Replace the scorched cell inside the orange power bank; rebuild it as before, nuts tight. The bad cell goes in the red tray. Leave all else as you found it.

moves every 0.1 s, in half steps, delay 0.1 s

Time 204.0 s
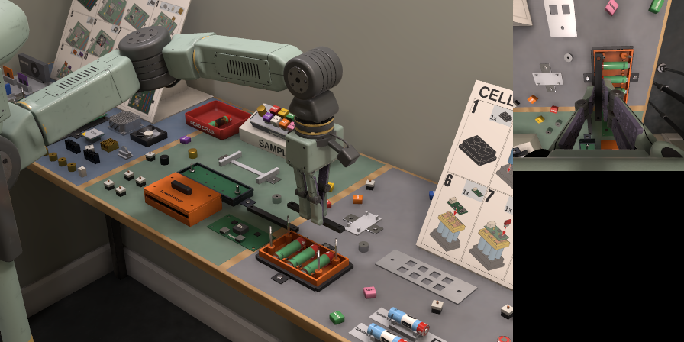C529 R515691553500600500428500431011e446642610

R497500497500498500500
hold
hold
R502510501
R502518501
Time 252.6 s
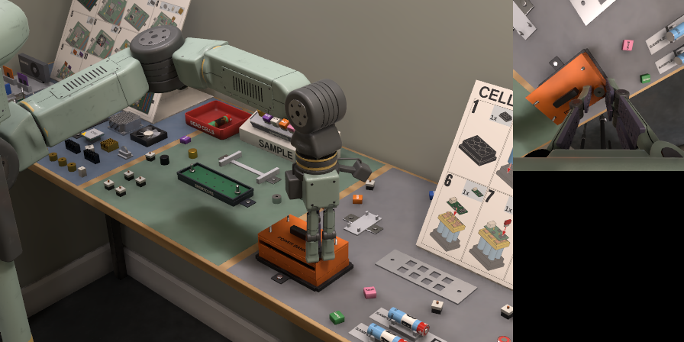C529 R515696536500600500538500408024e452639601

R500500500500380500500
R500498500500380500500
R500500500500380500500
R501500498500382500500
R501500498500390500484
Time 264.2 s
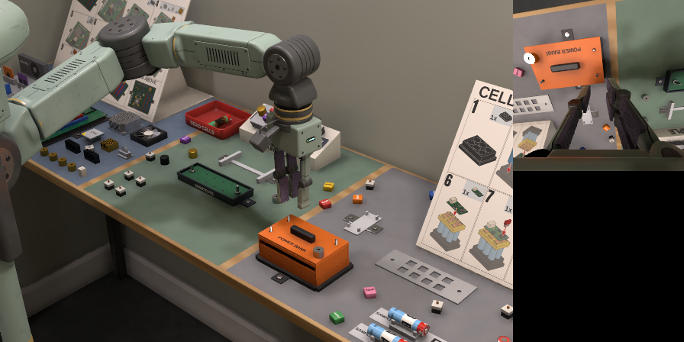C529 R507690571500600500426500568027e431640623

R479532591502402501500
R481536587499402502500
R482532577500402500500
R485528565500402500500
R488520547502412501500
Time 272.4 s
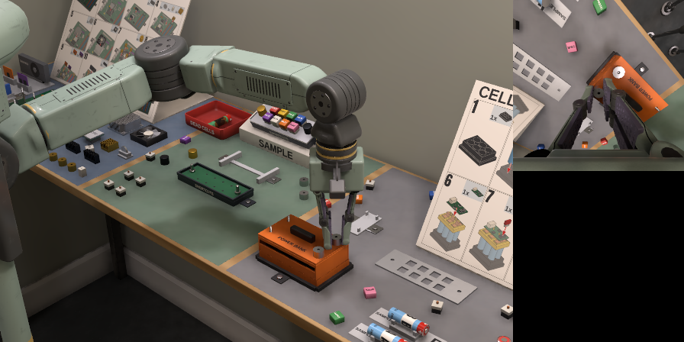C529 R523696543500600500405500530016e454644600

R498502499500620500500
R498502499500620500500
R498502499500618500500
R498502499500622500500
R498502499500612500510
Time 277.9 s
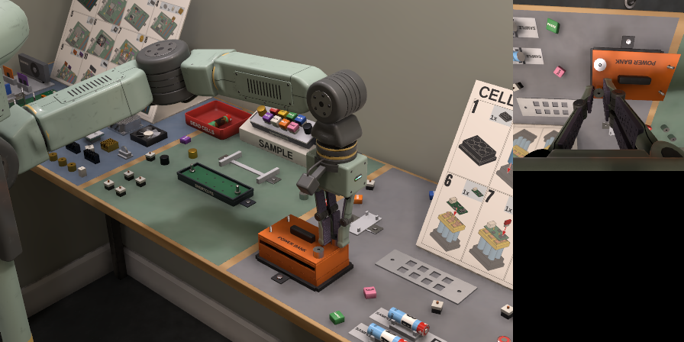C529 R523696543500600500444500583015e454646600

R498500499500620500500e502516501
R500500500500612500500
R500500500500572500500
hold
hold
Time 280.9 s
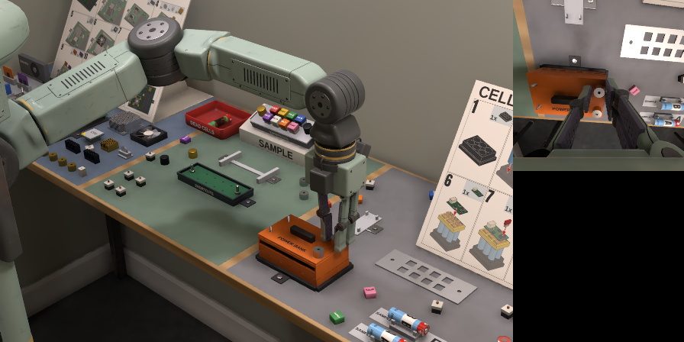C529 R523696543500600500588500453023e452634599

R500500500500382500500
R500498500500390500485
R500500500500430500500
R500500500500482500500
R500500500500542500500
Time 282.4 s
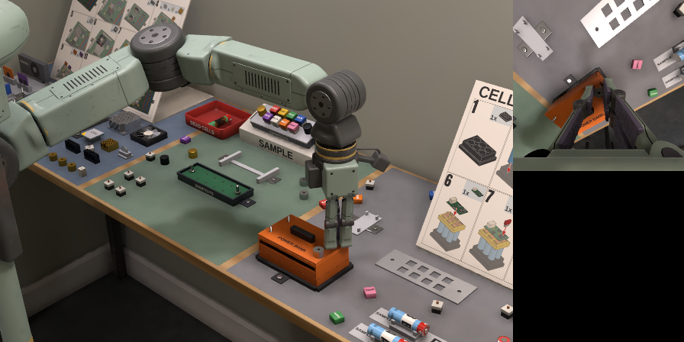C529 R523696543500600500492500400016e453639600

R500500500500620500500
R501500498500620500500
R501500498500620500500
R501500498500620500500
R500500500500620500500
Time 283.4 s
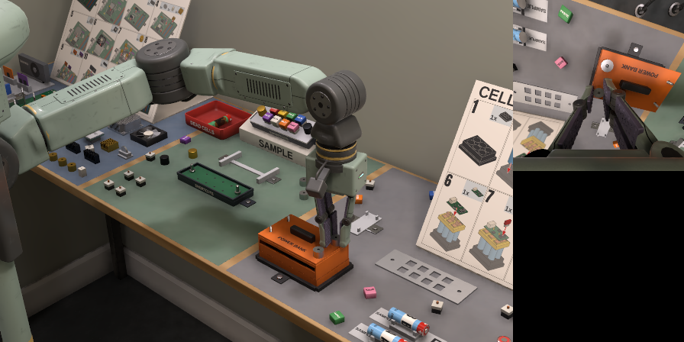C529 R523696543500600500427500569016e454646600

R498500499500620500500
R498500499500618500500
R498500499500608500510
R498500499500566500508
R500500500500514500500
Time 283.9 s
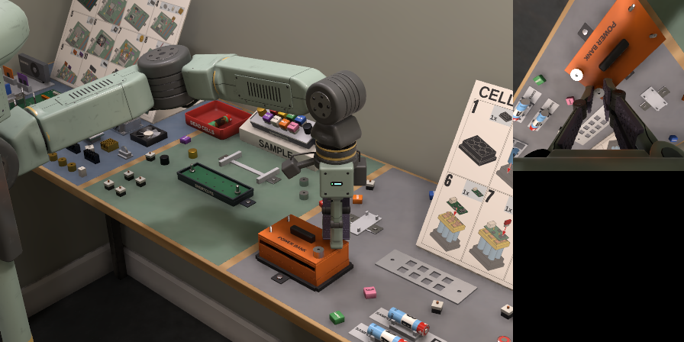C529 R523696543500600500523500597020e454648600

R502500501500452500500
R502500501500406500500
R500500500500386500500
R500500500500382500500
R499500502500382500500e500498500
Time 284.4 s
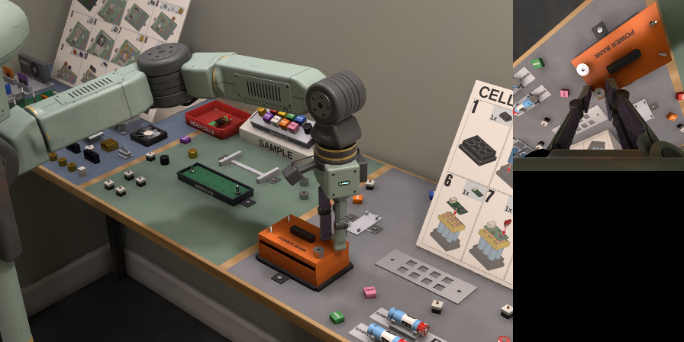C529 R523696543500600500459500591024e454646600

R501500503500382500500
R502500501500380500500
R500498500500380500500
R500500500498380499500
R500500500498382499500
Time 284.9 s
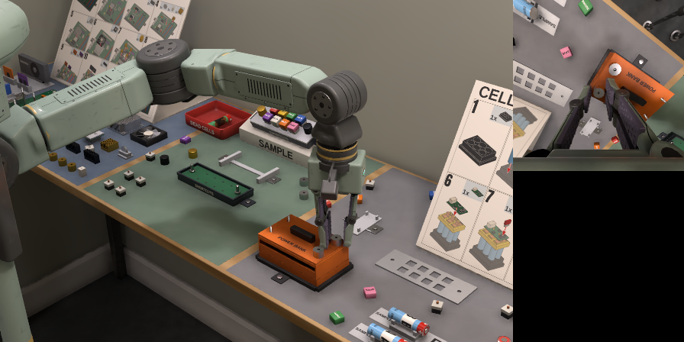C529 R523696543500600500400500503024e454644600

R499500502500380500500
R500500500500384500500
R500500500500382500500
R498500499500384500500
R498500499500384500500
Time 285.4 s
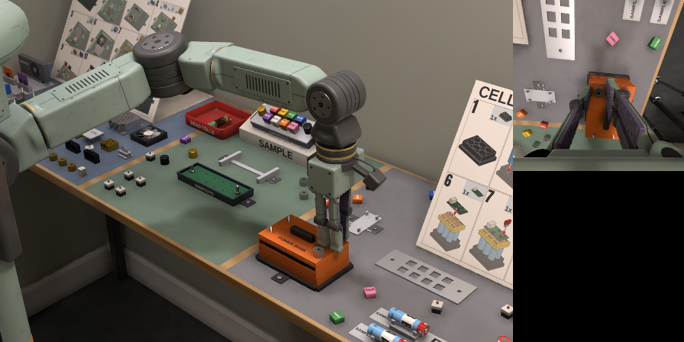C529 R523696543500600500454500411024e453640600

R500500500500382500500
R500500500500382500500e498492499
R500500500500380500500
R500500500500380500500
R500498500500382500500
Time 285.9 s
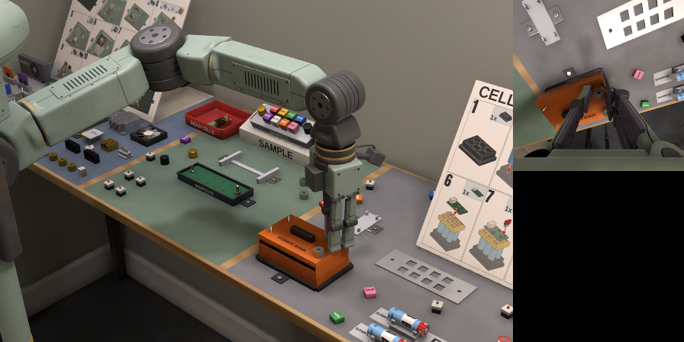C529 R523697543500600500559500419024e452637599

R498500499500380500500
R500500500500382500500
R500500500500380500500
R500498500500388500484
R500500500500428500500
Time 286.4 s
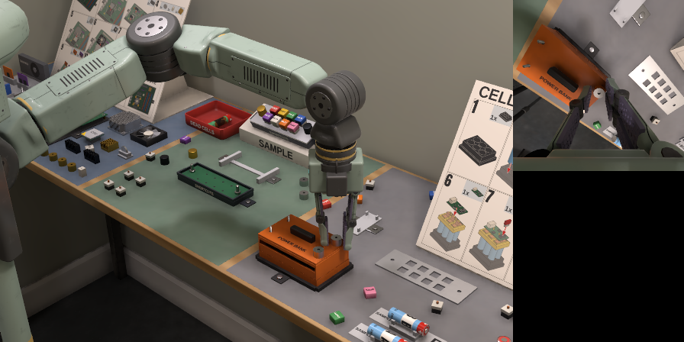C529 R523696543500600500599500516024e451631598

R500500500500470500500
hold
hold
R500500500500550500500
R500500500500600500500
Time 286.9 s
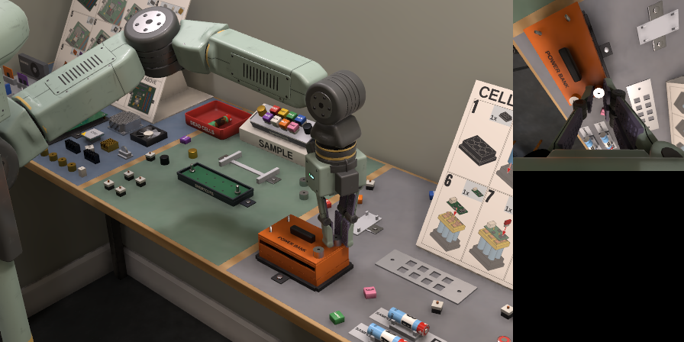C529 R523696543500600501594500534016e451631598

R500500500500616500500
R500500500500620500500
R500500500500618500500
R500500500499622502500
R500500500499620502500
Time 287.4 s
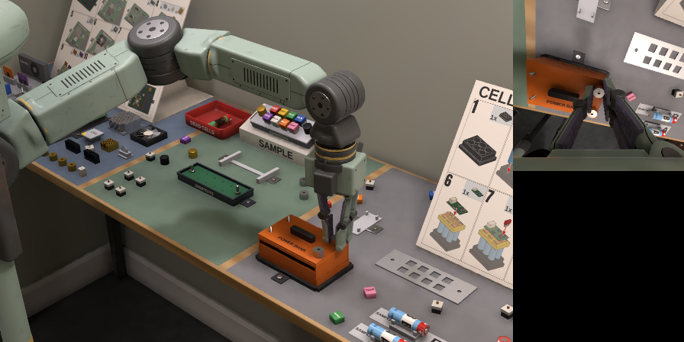C529 R523696543500600500573500432016e452636599

R500500500500620500500
R500500500500618500500
R500500500500620500500
R500500500500618500500
R500500500500618500500
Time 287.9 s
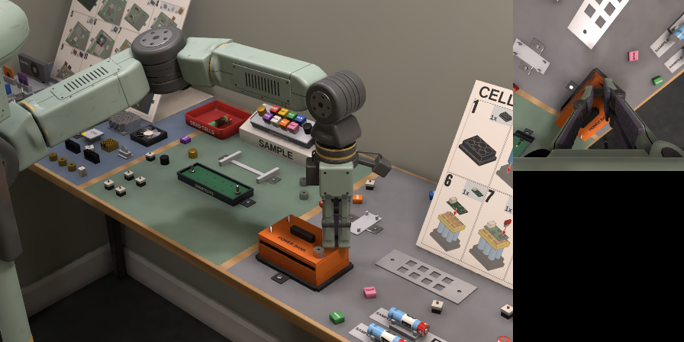C529 R523696543500600500470500405016e453641600

R498500499500622500500
R498500499500618500500
R500500500500618500500
R500500500499620502500
R498500499500618500500
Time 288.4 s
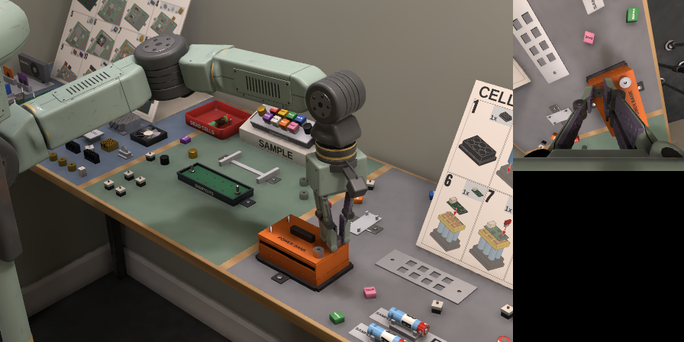C529 R523696543500600500401500486016e454644600

R498500499500620500500
R498500499500620500500
R498500499500620500500
R498500499500620500500
R500500500500618500500e503512499
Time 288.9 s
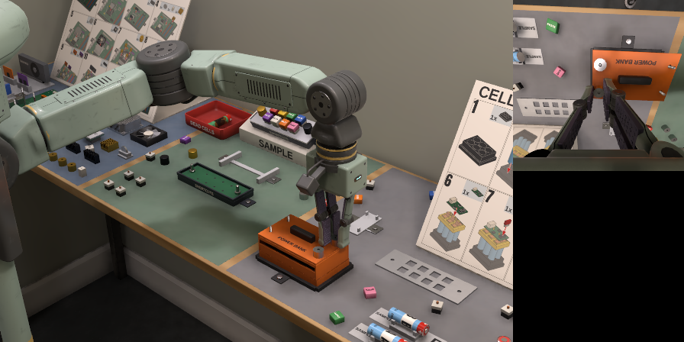C529 R523696543500600500445500584016e454646600

R500500500500618500500
R498500499500610500510
R498500499500566500508
R500500500500514500500
R502500501500452500500
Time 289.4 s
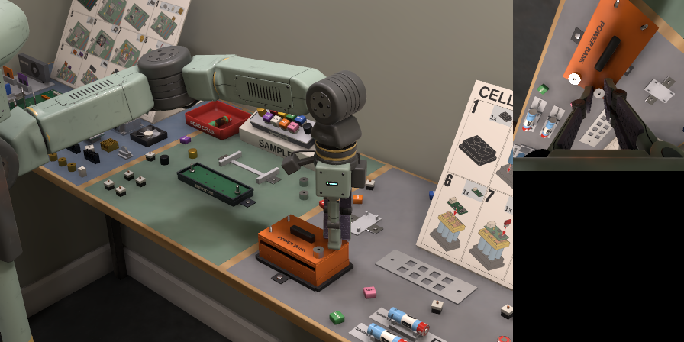C529 R523696543500600500526500596023e454648600

R502500501500404500500
R500500500500384500500
R500500500500382500500e500498500
R500500500500384500500
R500500500500382500500
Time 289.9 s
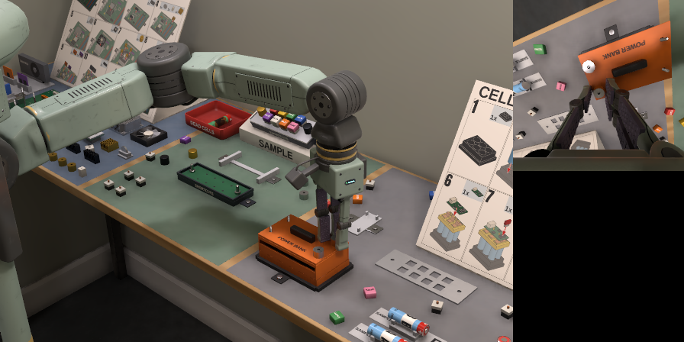C529 R523696543500600500439500579024e454647600

R499500502500382500500
R500500500500382500500
R500500500500382500500
R500500500500382500500
R499500502500382500500
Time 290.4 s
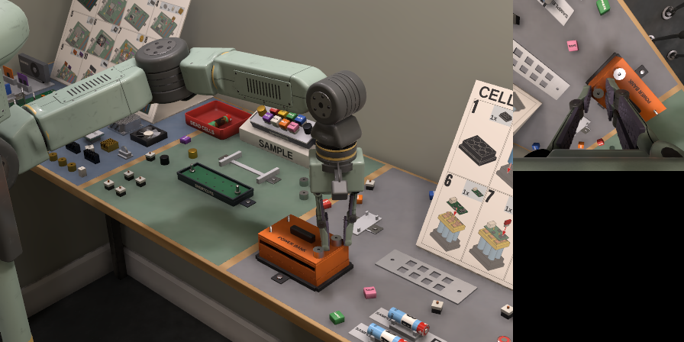C529 R523697543500600500402500481024e454644600

R500500500500380500500
R500500500500382500500e497494501
R500500500500380500500
R500500500500382500500
R500500500500380500500
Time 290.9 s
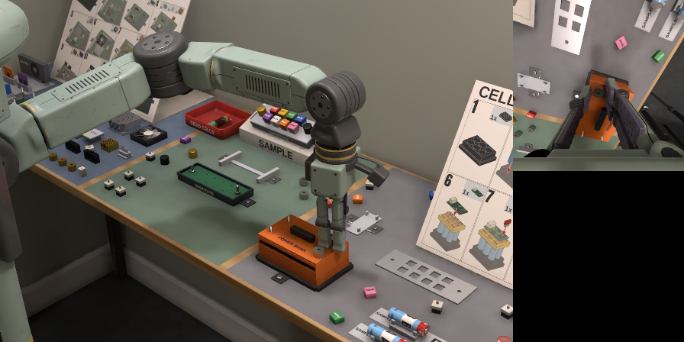C529 R523697543500600500474500404024e453641600

R500500500500380500500
R500500500500384500500
R500498500500380500500
R498498499500380500500
R498500499500382500500
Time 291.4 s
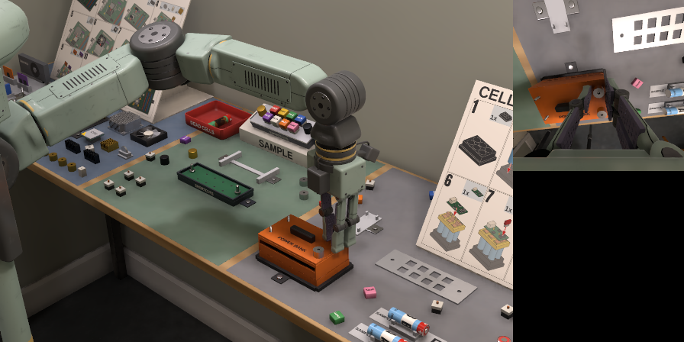C529 R523696543500600500575500434024e452636599

R500500500500380500500
R500500500500380500500
R500500500500388500484
R500500500500430500500
R500500500500480500500
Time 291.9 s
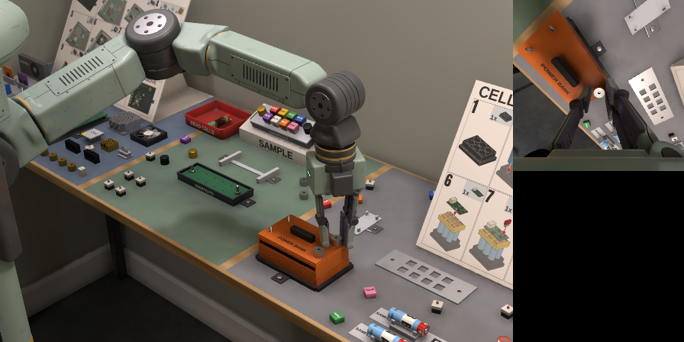C529 R523697543500600500595500533020e451631598

R500500500500544500500
R500500500500594500500
R500500500500616500500
R500500500500620500500
R500500500500618500500
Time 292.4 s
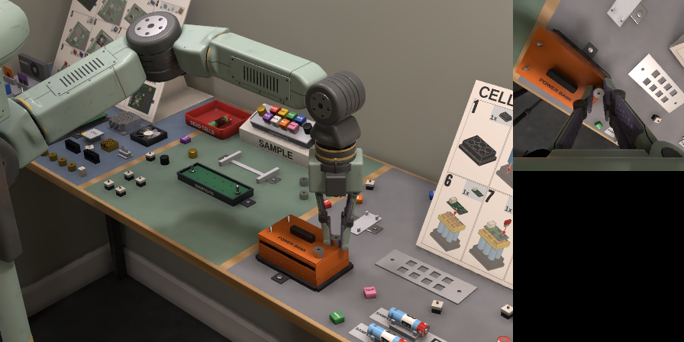C529 R523697543500600500595500470015e452634599

R500500500499620502500
R500500500499618502500
R500500500500620500500
R500500500500620500500e502524505
R500500500500620500500
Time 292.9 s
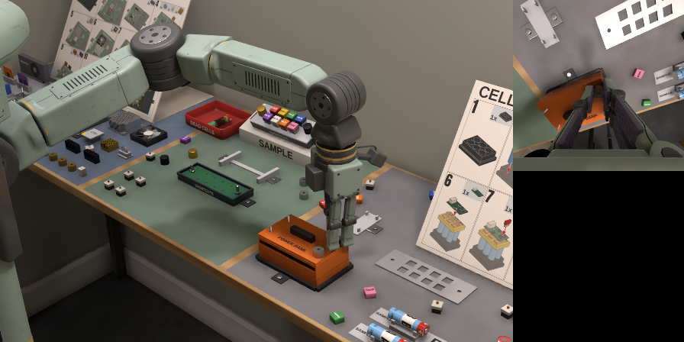C529 R523697543500600500514500401015e453640600

R500500500500618500500
R500500500500622500500
R500500500500618500500
R500500500500618500500
R500500500500618500500
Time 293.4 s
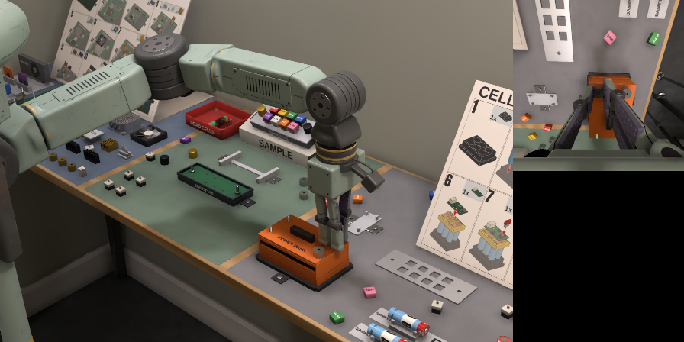C529 R523697543500600500417500444015e454644600

R499500497500620500500
R498500499500620500500
R500500500500620500500
R500500500500618500500
R500500500500622500500
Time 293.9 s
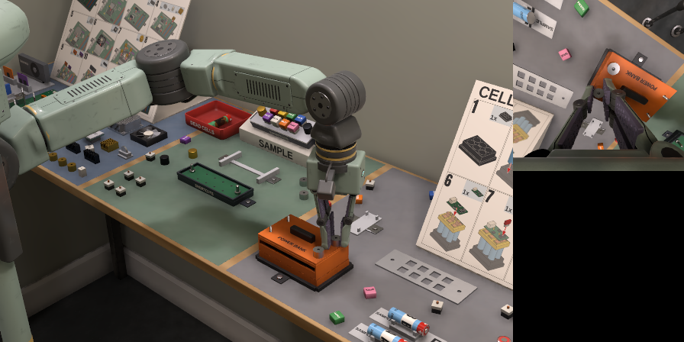C529 R523697543500600500414500551015e454646600

R500500500500618500500
R500500500500618500500
R500500500500600500500
R500500500502584501500
R498500499500564500500
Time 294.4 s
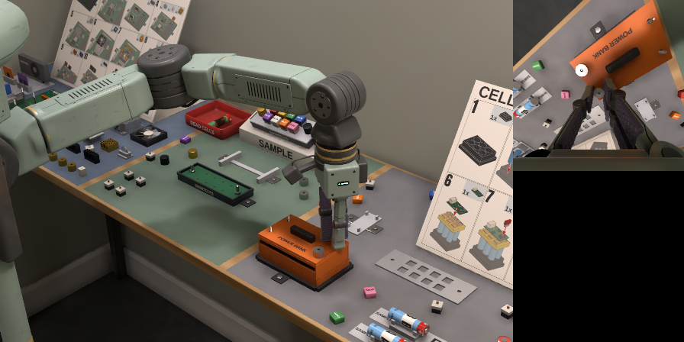C529 R523697543500600500498500600016e454648600

R498500499500550500500
R500500500500528500500
R500500500
R500500500500502500500
hold
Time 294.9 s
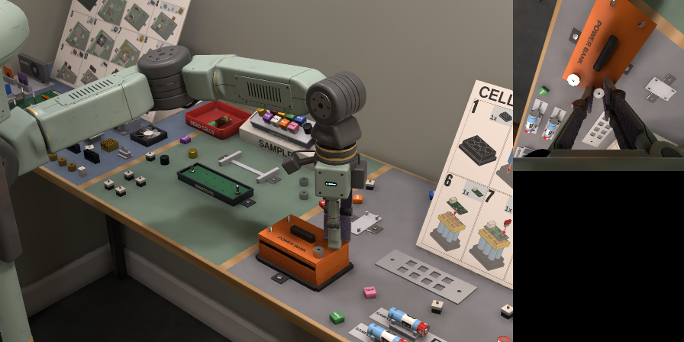C529 R523697543500600500527500596015e454648600

R500500500500502500512
hold
hold
hold
R500496500
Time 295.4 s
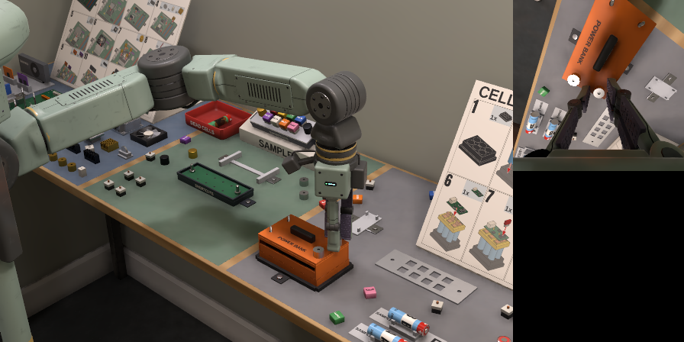C529 R523697543500600500528500596028e454648600

R500480500
R499464504500492500500
R495466524500456500500
R493480549500416500500e481490527
R489494575500398500500e467500545
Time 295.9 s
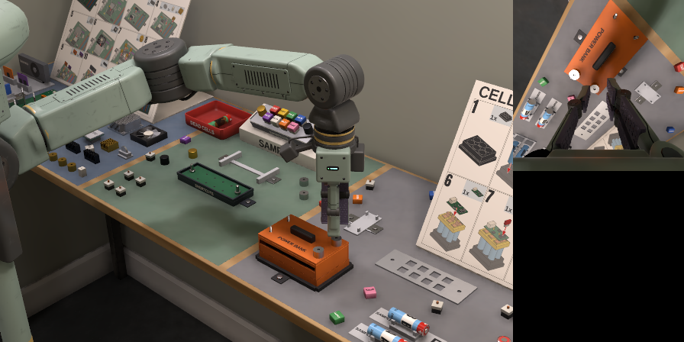C529 R522690548500600500496500600028e452645603

R484504595500394500500
R483512603500392500500
R482518605500392500500
R484524601500394500500
R484528599500394500500
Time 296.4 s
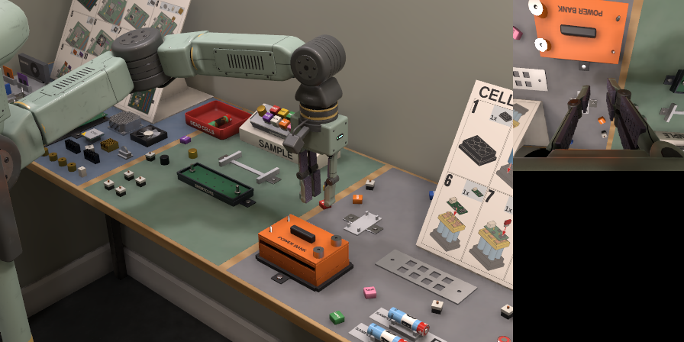C529 R518694575500600500413500549028e439645618

R484530599499392502500
R485526593499396502500
R486522578500396500500
R489520567502394501500
R492514546502410501500
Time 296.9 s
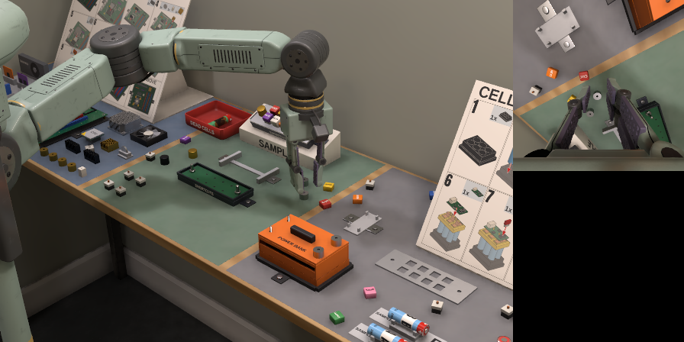C529 R514701599500600499412499453028e428647626

R495508528500434500500
R497504512500464500500
hold
hold
R500508500
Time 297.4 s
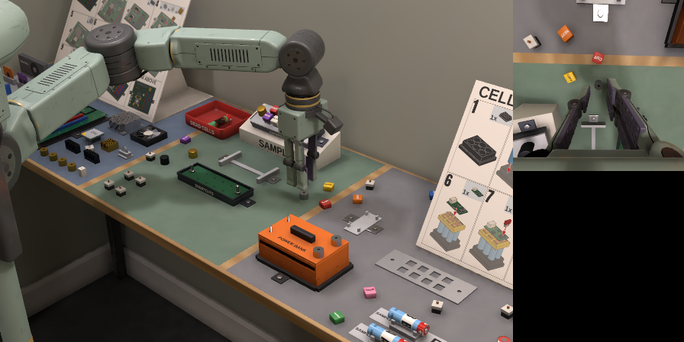C529 R513702602500600499430499428028e427646627

R499518502
R499528502e499520504
R500532500501500498500e499520504
R501528498e501518503
R498520499
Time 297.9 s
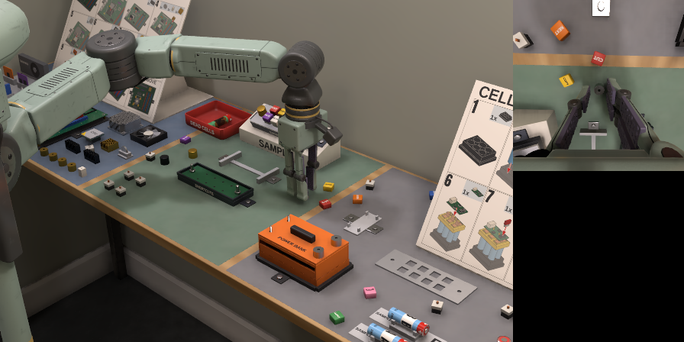C529 R513709602500600500430500428028e426651628

hold
R500504500
hold
R500500500500500500480
hold
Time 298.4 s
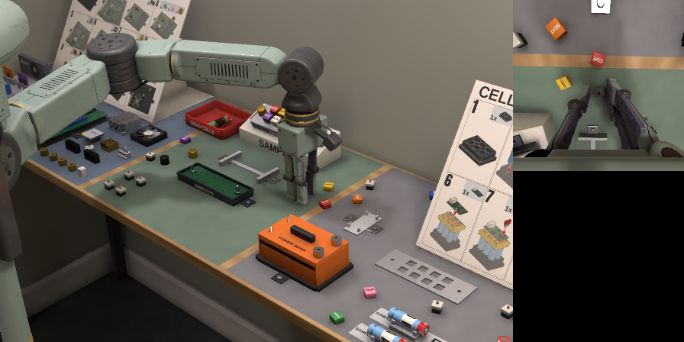C529 R513710602500600500430500428028e426651628

hold
hold
hold
hold
hold
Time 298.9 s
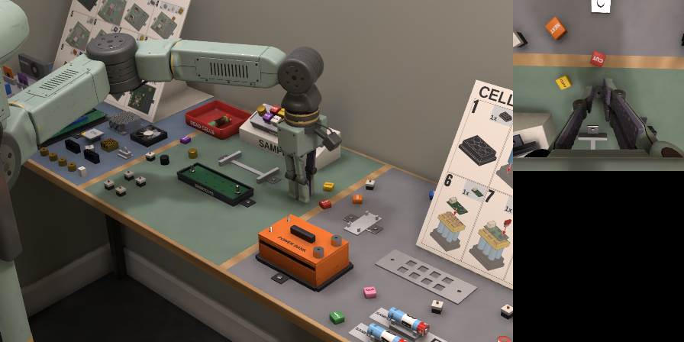C529 R513710603500600500430500428016e426651628

hold
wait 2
R500486500
R501472498500492500500
R497462490500456500500
R494460476499416502500
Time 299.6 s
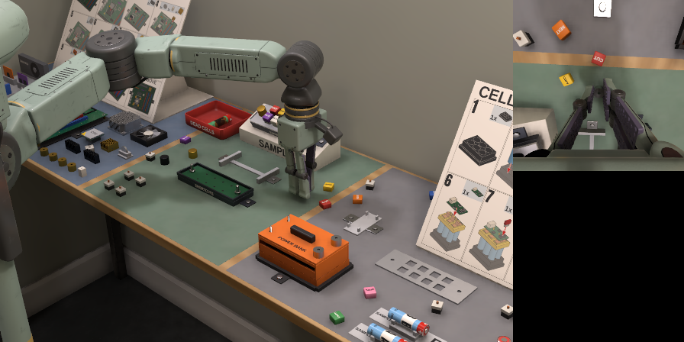C529 R513705602500600500441500420015e426648628

R491458458499396502500
R488460439500394500500
R485464429502396501500
R483466424499394502500
R483468422500392500500
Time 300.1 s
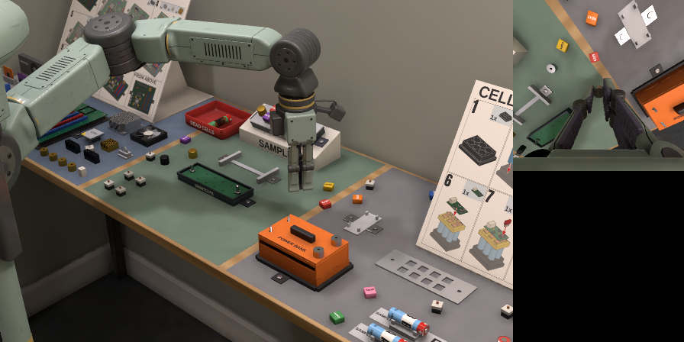C529 R509694585500600500534500406015e428638624

R483472424500394500500
R484482427498392499500
R485492434498394499500
R487498445497394501500e512478481
R490500455497394501500e515504489
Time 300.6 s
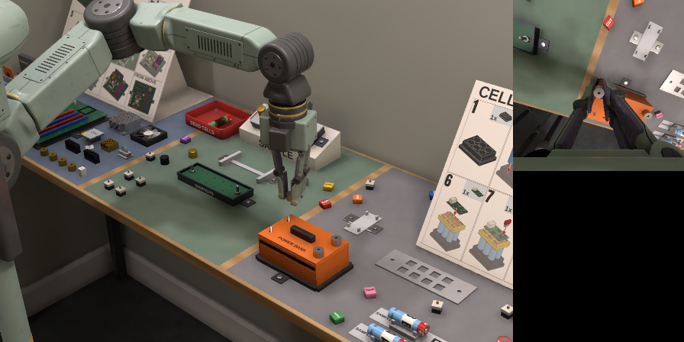C529 R505690567500600500597500477015e431629619

R493504469500408500500e511508494
R496506483500428500500
R499504491500458500500
hold
hold
